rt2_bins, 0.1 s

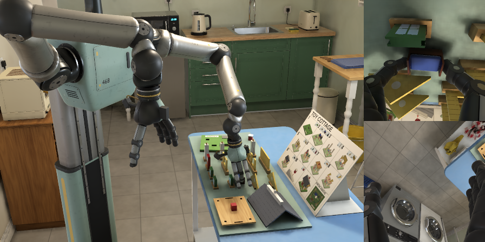R 496 -253 1242, 0 0 -100, 0 100 0, 126, tips 0 -75 145, 23 74 147, 0 74 147, -23 74 147. L 457 362 840, 15 8 -99, -62 79 -4, 44, tips 0 33 145, 23 -97 134, 0 -29 146, -23 -97 134. Base. Camera 1115 -978 1722, -54 75 -39, 82 57 -3

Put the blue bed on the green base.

0 128 128 128 128 128 128 0 128 128 128 128 128 128 128 128 128 128 128 128 128 128 132 128 128 128 195 128 128 128 128 130 129 128 128 128 128 130 129 128 128 128
